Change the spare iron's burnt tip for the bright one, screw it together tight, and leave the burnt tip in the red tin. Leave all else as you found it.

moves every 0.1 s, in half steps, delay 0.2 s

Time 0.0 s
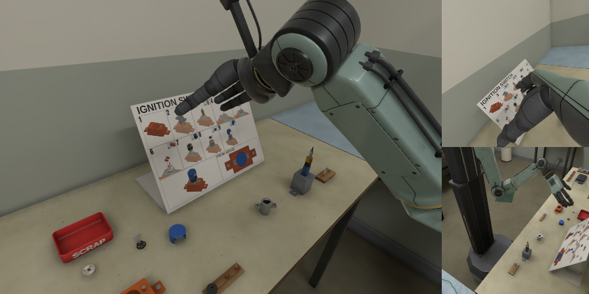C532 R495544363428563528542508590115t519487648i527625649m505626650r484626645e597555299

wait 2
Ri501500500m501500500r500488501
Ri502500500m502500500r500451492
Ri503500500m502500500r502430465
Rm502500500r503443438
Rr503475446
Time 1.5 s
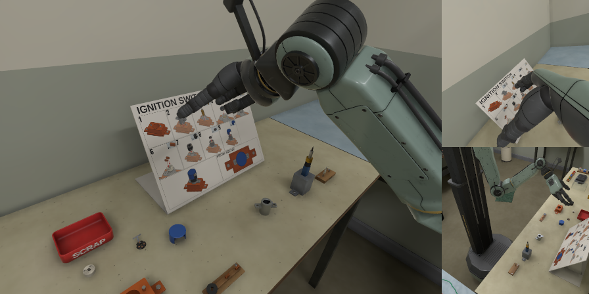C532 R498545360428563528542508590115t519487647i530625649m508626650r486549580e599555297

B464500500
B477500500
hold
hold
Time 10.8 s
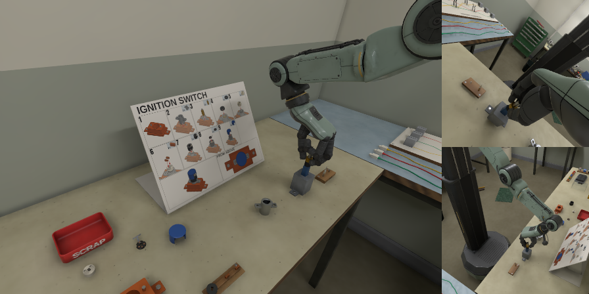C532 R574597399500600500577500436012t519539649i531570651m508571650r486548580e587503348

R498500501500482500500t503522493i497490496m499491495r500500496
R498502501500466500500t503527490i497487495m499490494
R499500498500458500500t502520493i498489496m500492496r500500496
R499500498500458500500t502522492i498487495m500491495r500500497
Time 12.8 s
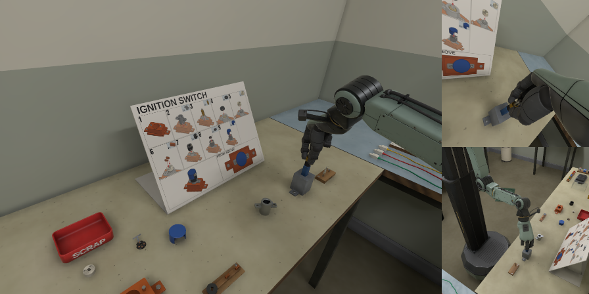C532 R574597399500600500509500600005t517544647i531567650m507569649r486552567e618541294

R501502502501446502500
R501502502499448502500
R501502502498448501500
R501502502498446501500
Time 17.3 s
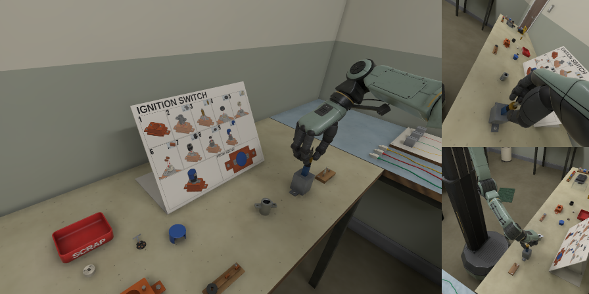C532 R575597399501600499404501474023t519535649i531577650m508577650r486548579e618529329

R500500500502576499500
R500500500502570499500
R500502500500564500500
R500502500500562500500
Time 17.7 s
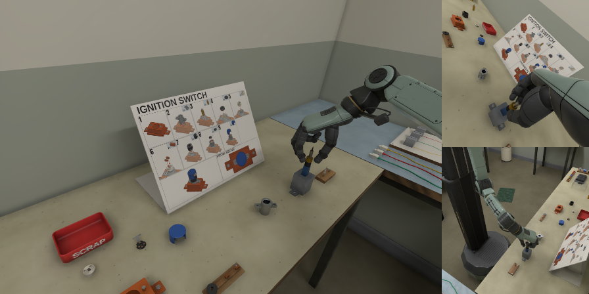C532 R575596399501600499406502534023t519535649i531577650m508577650r486548580e622538310

R500502500501560498500
R498502501501556498500
R498500501501554498500
R498500501501554498500
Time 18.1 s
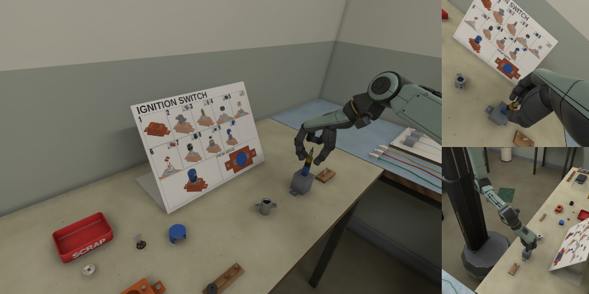C532 R575597399501600497432503573023t519535649i531577650m508577650r486548580e622541299

R499502498499554498500
R500500500500554500500
R498500501500554500500
R498502501499554498500
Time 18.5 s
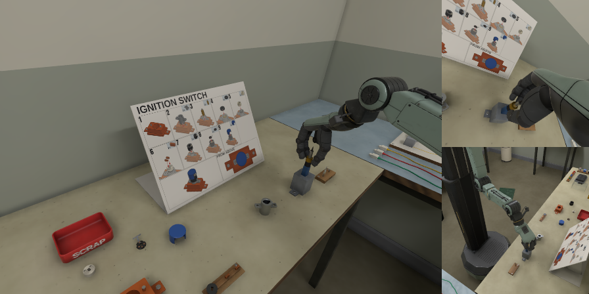C532 R575597398500600497468503595023t519535649i531577650m508577650r486548580e622542294

R498500501499556498500
R498500501499560498500
R500500500499562498500
R499500502498564499500
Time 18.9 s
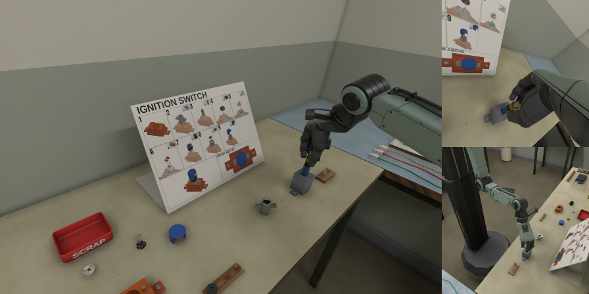C532 R574597399499600497510504599023t519535649i531577650m508577650r486548580e619541295

R498500501498570499500
R498500501498574499500
R500500500498578501500
R501500502498580501500
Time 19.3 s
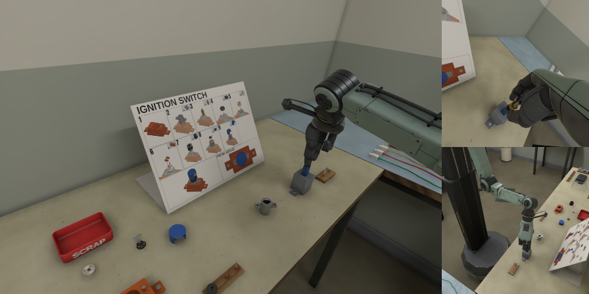C532 R574597399497600497557504582023t519535649i531577650m508577650r486548580e611539302

R498500501496582499500
R498500501496582499500
R501500502498582501500
R500500500496582501500
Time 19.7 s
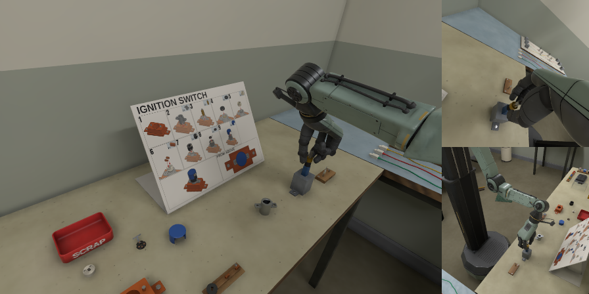C532 R574597399495600499594505535023t519535649i531577650m508577650r486548580e601532315

R502498499496584501500
R500498500496584501500
R502498499497582503500
R500498500499580502500
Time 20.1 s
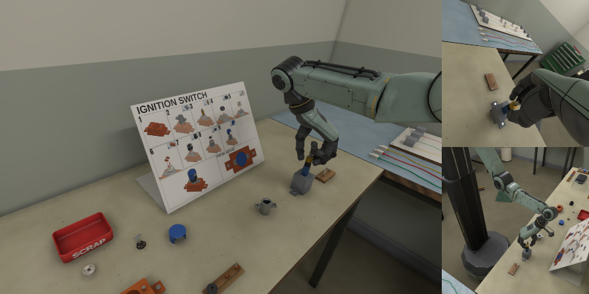C532 R574597399495600503596506472023t519535649i531577650m508577650r486548580e593520332

R500498500498558501500
R502496499496524501500
hold
R500498500499500502500
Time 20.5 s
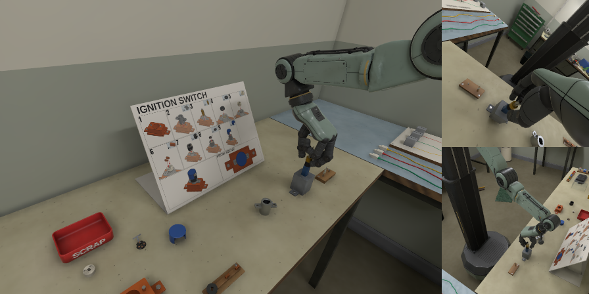C532 R574597400497600505567506426023t519535649i531577650m508577650r486548580e591508346

R498500501
hold
R500500500t501501500m500499500
Rt501505500i500496500m500496500
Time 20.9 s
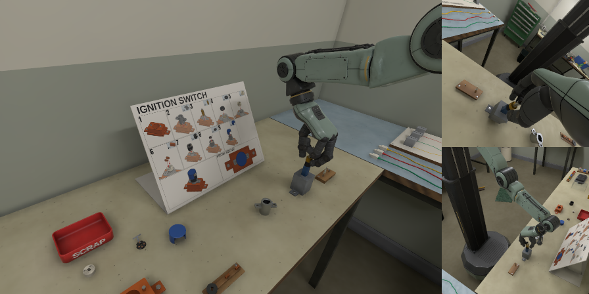C532 R574597399496600504565506424023t519535649i531577650m508577650r486548580e591507347

R500500500500498500500i500495500m500495500
R500502500500496500500t500505500i500495500m500495500
R500500500500494500500t500502500m500498500
R500500500500490500500t500504499i499498499m500498499r500500499
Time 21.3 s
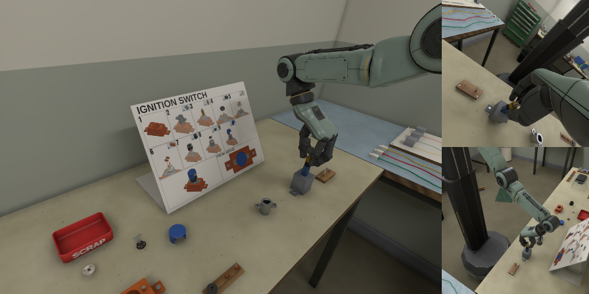C532 R574597399496600504566506425016t520539649i531574650m508574650r486548580e591507347

R500500500500484500500t500507498i499498499m500497498r500500497
R500500500502464499500t500505498r500500496
R499500498502438499500t500505498i499497499r500500496
R499500498500422500500t500506498m500497499r500500497
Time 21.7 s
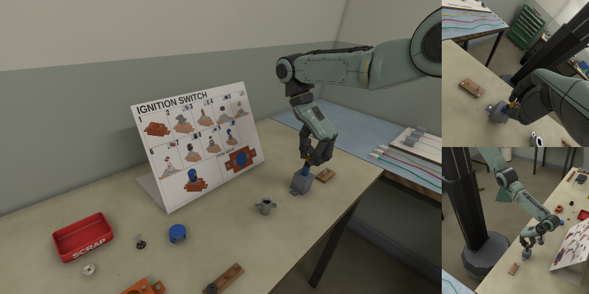C532 R574597400495600504572506430011t520541649i531572650m508572650r486548578e591509345

R499500498500418500500t500508498i499496499r500500497
R500500500502420499500t500509498i500495499m500496499r500501497
R500500500502420499500t500510497m499495498r500501497
R500500500502418499500i499494498m499494498r500501497
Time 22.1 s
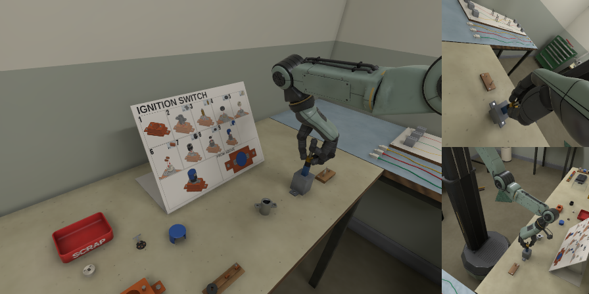C532 R574597399493600500597506477010t520542648i530572650m508571649r487548574e593521331

R500500500502418501500t499511497r500501497
R500500500502420501500
R500500500502420501500r500501498
R500500500502420501500
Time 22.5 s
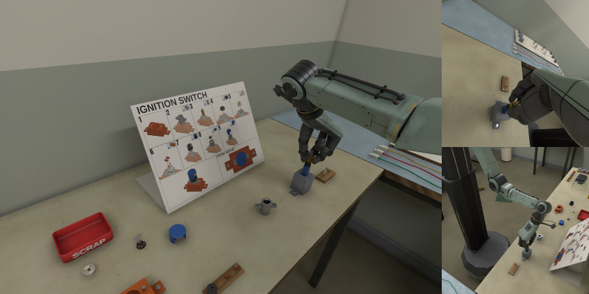C532 R574597399494600497592507538009t521543648i531570649m507571649r486550570e601532316

R500500500502424501500
R500500500502430501500
R500500500502432501500
R500500500501436502500
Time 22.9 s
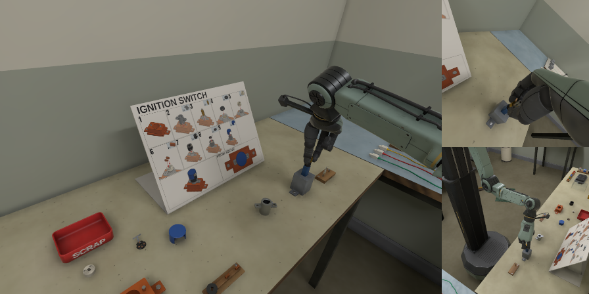C532 R574597399497600494554507584009t520543648i530570649m507571650r486551568e611539303

R500500500501440502500
R501500502501440502500
R501500502501442502500
R500500500501444502500
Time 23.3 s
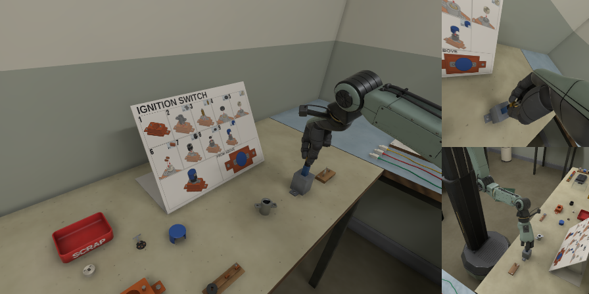C532 R574597399500600494508506599009t520543648i530571649m507571650r486551568e618541297

R500500500501444502500
R500500500501442502500t498510497r500501500
R501500502499442502500
R501500502499442502500
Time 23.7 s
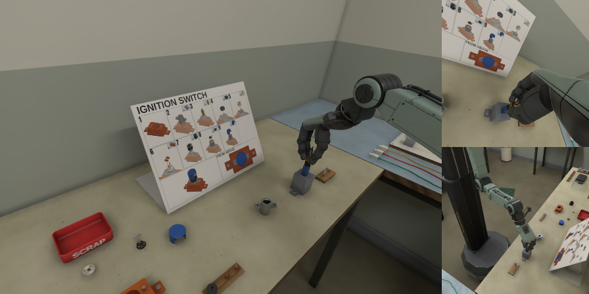C532 R575597399503600495464506593009t520543648i530571649m507571650r486551568e621541296

R501500502501442502500
R500500500500440500500
R500500500498436501500
R500500500498434501500
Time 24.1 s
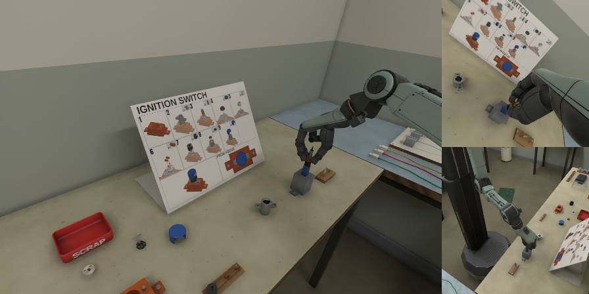C532 R575597399504600497427505568009t520542648i530570649m507571650r486551568e622540301

R501498502498430501500
R499498502498424501500
R501500502498420501500
R501500502498418499500
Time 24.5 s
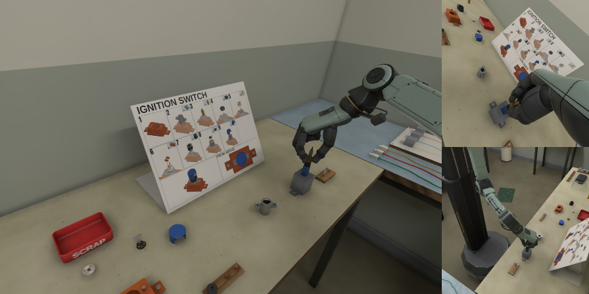C532 R575597399506600499403506524009t520542648i530570649m507571650r486551568e621537313

R499498502498414499500
R498498501498412499500
R498498501499412498500
R498498501499412498500
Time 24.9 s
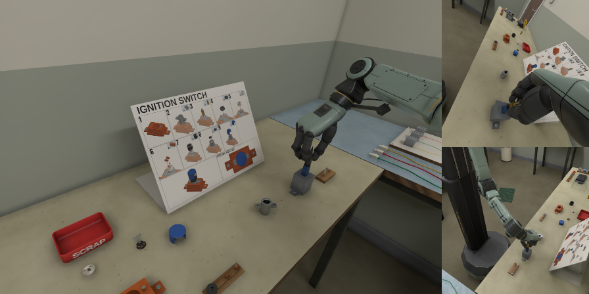C532 R575597399505600503408506462009t520542648i530570649m507571650r486551568e617528331

R498498501498412499500
R498498501498412499500t498511496
R500498500499412498500
R500498500501412498500
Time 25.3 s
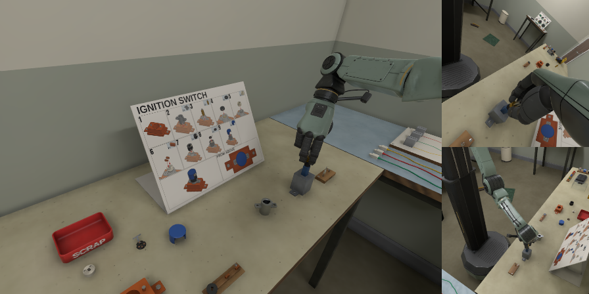C532 R575597399502600506452506413009t520542648i530570649m507571650r486551568e608514346

R498498499499424496500
R498498499499458496500
hold
R502498499501498498500
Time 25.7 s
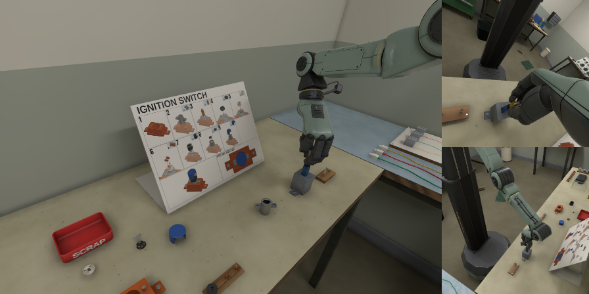C532 R574597400498600506513506401009t519543648i530570649m507571650r486551568e597501355

hold
hold
hold
R500500500500502500500t499507498i500497499m500496498
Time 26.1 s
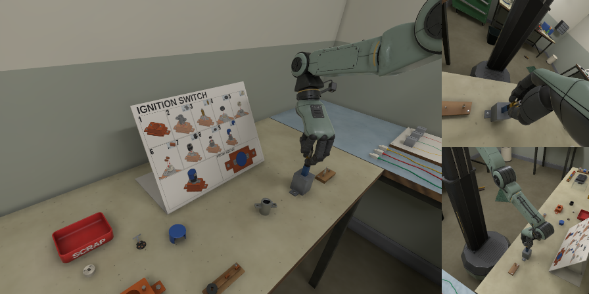C532 R575597400498600506519506402009t519543648i530570649m507571650r486551568e596501354

R500500500500504500500t500502500i500499500m500499500
R500500500500506500500t500499500i500501500m500501500
R500500500500514500500
R500500500500544500500t500499500i500501500m500501500
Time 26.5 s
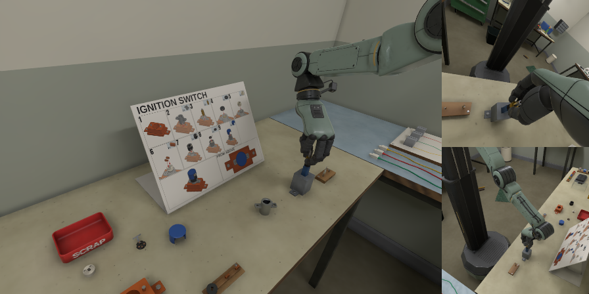C532 R575597400499600506517506402010t519542648i531571649m507571650r486551568e596501354

R500500500500574500500i500501500m500501500
R502500499500584500500t500497500i500504500m500503500
R502500499501586502500m500503500
R499500498501586502500r500499501
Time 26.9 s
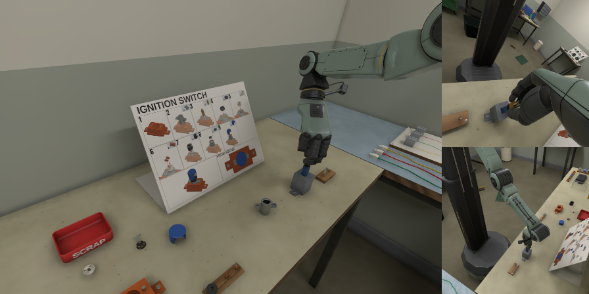C532 R574597400501600506485506401013t519540649i531573650m507573650r486551568e601506352

R499500498501586502500t500498500r500498505
R501502498501586502500r500499506
R501502498501584502500t501498500r500499507
R500500500501584502500m501501499r500499506
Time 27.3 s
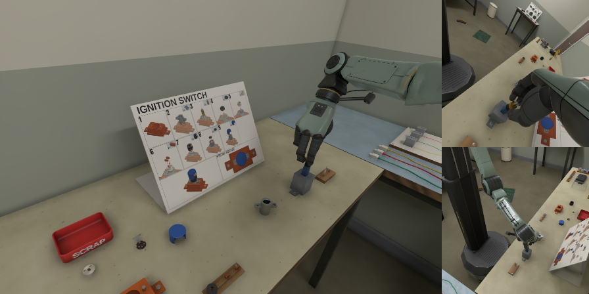C532 R575596399505600504428507431019t519538648i531576650m507576650r486550570e612520341

R500500500501586502500r500499505
R499502498500584500500m501500500
R499502498500580500500
R499500498502576501500r500500501
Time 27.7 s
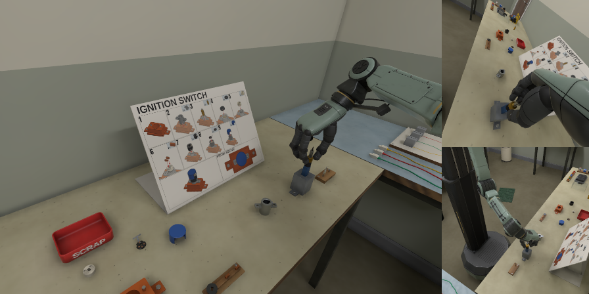C532 R575596399506600500401506488021t519536648i531576650m508577649r487549578e619532324

R499500498502570501500
R500500500502568499500
R498500501502566499500
R498500501502562499500
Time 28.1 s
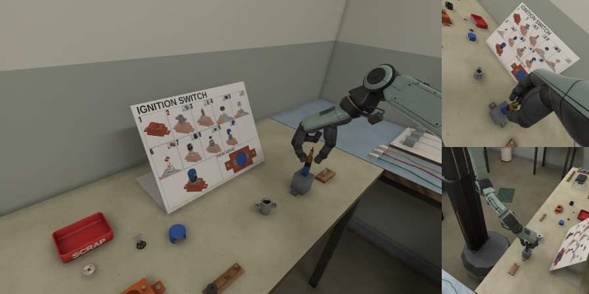C532 R575596399505600496411506544021t520536648i531576650m509576650r487549580e621538308

R499500498502558499500
R500500500502558499500
R500500500502556499500i500501500
R498500501499556498500
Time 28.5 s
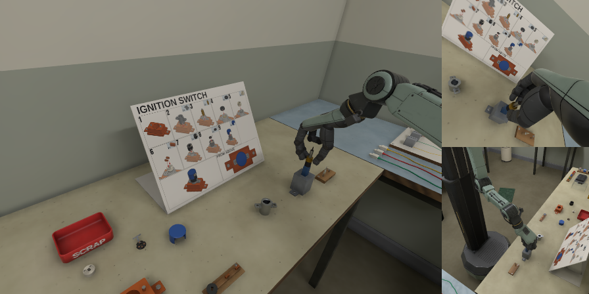C532 R575596399503600495441506581021t520536648i531576650m509576650r487549580e621541299

R498500499499556498500
R498500501502556499500
R500500500502558499500
R500500500499560498500
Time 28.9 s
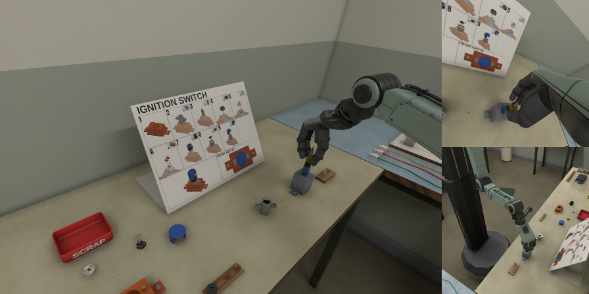C532 R575596399501600493482507598022t520536648i531577650m509576650r487549580e620541296

R498500501499560498500
R498500501499562498500
R500502500498568499500
R498500501498572501500
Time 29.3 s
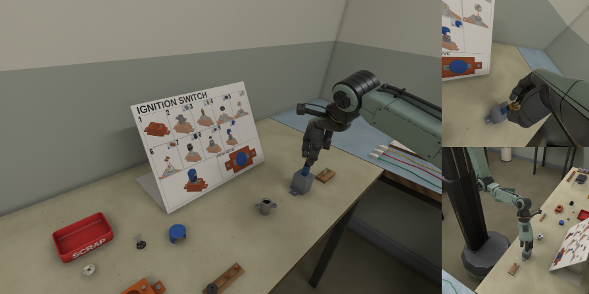C532 R574596399498600495527506596022t520536648i531577650m509576650r487549580e616540298

R498500501500574500500
R498500501499578498500
R498498501498580499500
R501498502496580499500
